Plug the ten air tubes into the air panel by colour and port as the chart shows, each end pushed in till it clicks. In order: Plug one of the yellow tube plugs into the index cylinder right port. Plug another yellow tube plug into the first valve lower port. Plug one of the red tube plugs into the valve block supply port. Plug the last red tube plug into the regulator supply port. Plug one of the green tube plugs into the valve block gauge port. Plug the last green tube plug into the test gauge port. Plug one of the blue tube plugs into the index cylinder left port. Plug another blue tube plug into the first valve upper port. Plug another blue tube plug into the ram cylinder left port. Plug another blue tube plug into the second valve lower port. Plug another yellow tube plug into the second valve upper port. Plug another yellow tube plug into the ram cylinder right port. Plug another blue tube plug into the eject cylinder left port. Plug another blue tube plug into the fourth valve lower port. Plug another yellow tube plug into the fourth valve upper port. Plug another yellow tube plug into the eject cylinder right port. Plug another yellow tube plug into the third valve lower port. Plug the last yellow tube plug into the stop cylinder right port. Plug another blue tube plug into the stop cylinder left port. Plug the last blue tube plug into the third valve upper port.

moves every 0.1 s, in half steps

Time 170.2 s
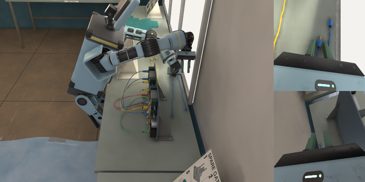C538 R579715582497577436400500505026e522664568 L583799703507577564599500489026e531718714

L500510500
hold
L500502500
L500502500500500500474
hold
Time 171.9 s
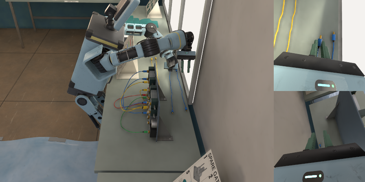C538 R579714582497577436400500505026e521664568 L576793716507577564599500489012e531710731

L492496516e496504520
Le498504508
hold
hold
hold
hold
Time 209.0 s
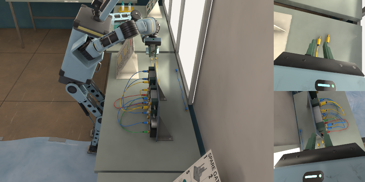C538 R530718635498577436400500503026e491655608 L539787766502577564600500497026e500704784

L502518508
L504534514
L502544516e498536502
L502542514502500500500e494542504
L502536510e496536500
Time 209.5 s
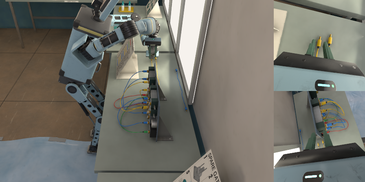C538 R530718635498577436400500503026e491655607 L540797770502576565600501497026e499711785

L502526506
L500518502
L500510500
hold
L500502500
L500502500500500500474
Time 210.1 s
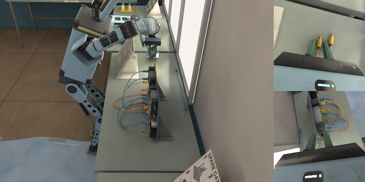C538 R530718635498577436400500503026e491655607 L540800770502576565600500497026e499714784

hold
hold
hold
hold
hold
R504512518 L500494500
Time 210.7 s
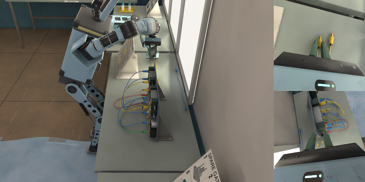C538 R530718635498577436400500503026e491655607 L540800770502576565600500497012e499714784

R508526536 L500486502
R514542554 L508478504
R516556560e524522566 L514476506
R512574552e520520570 L526482512
R508588540 L536490516
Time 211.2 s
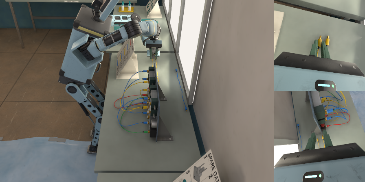C538 R533728647498576436400500503026e497661622 L542796771502576565600500497012e499712785

R508596528 L540494516
R508600522 L540498518500500500500
R506598520 L536496524
R504598520 L524496530
R504598522 L500496530e494488518
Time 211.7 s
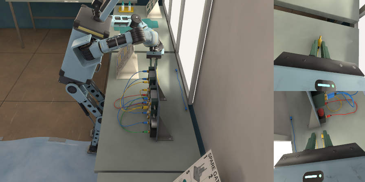C538 R535757654498577436400500503026e504677630 L553794778502576564600500497012e500713784

R504598522500500500500 L478496528
R506594520 L464496524
R506586518 L460496520
R504572516 L464498514
R502556512 L470498512
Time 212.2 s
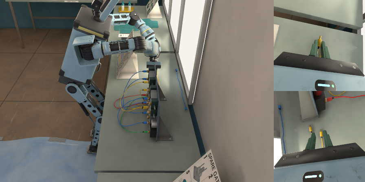C538 R536781660498576435400500504026e507696639 L544793784502576564600500497012e496709793

R502538508e500538506 L476498510
R502524504e500530498 L482498508
hold
hold
R500500500
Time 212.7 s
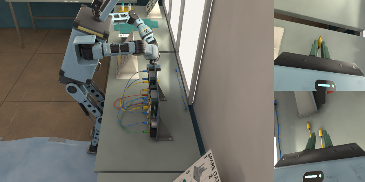C538 R536787661498577436400500503026e507702640 L540793785502576565600500497012e494709796

hold
hold
R498518494
R498538486e502534492
R500548484500502500500e500548486
R500546486 L500500500
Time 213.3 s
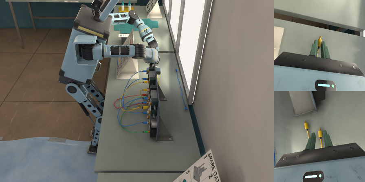C538 R536794659497577436400500504026e507708638 L540793785502576565600500497012e494709795

R500538492
R500530496e496530498
R500520498e498526496
R500512498e498518494
hold
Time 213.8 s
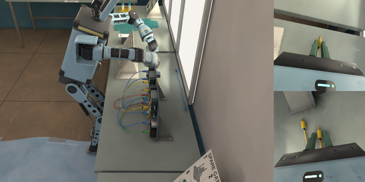C538 R536801657497577436400500504026e506716637 L540793785502576565600500497012e494709796

hold
hold
R500504500500500500474
hold
hold
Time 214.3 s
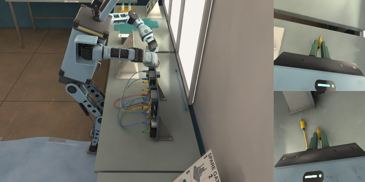C538 R536801658497576436400500504012e506716637 L540793785502576565600500497012e494709795

R504504498
hold
hold
R502480502 L500478496
R504456506 L500456492
R504426508500494500500 L502434480500506500500e498458506
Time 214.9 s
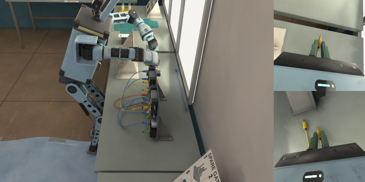C538 R536796658498577436400500504012e506713636 L540788785502576565600500497012e493706797

R500410508500486500500 L500426468500516500500e498452504
R504396506500474500500 L500426458500524500500e498454502
R506394502500468500500 L500436452500530500500e498460500
R506394502500464502500 L502442448500534500500e500464496
R506392500498464500500 L502442448500536500500e498460496
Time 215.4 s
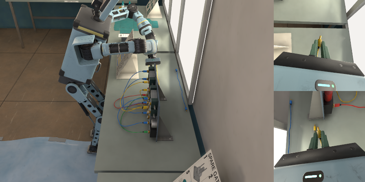C538 R538769660513577438402500479012e507692629 L541770773517576562596500474012e493694797

R506394500498464500500 L500442448500534502500e498466496
R506394502500462500500 L502440448500534500500e496468498
R506400504500462500500 L502442446500534500500e496464496
R506406504500464500500 L500440446500536500500e496462492
R506414502500464500500 L500442446500536502500e494460494
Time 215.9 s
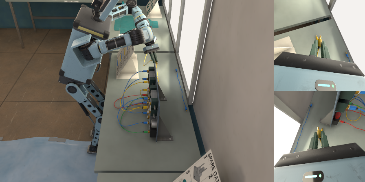C538 R539741660535577446415501447012e502672620 L541753759537576553582500443012e492684796

R506422502500464500500 L500442446500534500500
R506428504498464500500 L500440446500534500500
R506436504498464500500e474460466 L500442446500534500500
R506444504500462500500e474466464 L500440446498534500500
R504450504500462500500 L500440444500534500500
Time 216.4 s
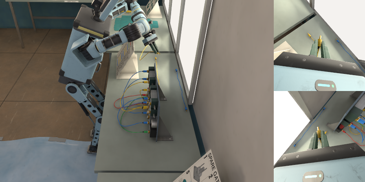C538 R541724661550576459436500423012e495661610 L541739745551576540562500422012e490675794

R504458504500464500500 L498442444500534500500
R504462506500464500500 L500440444500536500500
R504470506500464500500 L500440446500536500500e488468494
R504474506500464500500 L498442444500534500500
R504474506500464500500 L496440444500534500500
